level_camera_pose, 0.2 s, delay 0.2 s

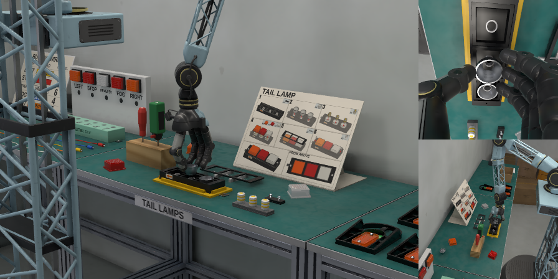R -62 589 2116, 2 100 1, 69 -2 73, 40, tips 0 -31 176, 30 25 177, 0 32 179, -30 25 177. Camera 669, 0 24 97, 100 0 0
R484647779502600501569498573040t500500500i500500500m500500500r500500500

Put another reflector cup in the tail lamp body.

R485649779502600502569498573025t500505499i500499500m500492498r500499500
